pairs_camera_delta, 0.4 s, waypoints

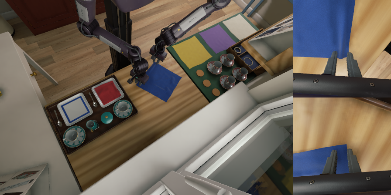R -55 -101 949, -11 35 93, -82 -57 11, 21. L 67 -263 1025, -11 35 93, -82 -57 12, 20. Base. Camera 886, 12 -35 -93

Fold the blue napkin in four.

R: position x=+4 y=-8 z=-23 grip=+12 | L: position x=+3 y=-8 z=-23 rotation rx=+0.0 ry=+0.0 rz=+0.0 grip=+12 | base forward=+0 left=+0 turn_left=+0.0
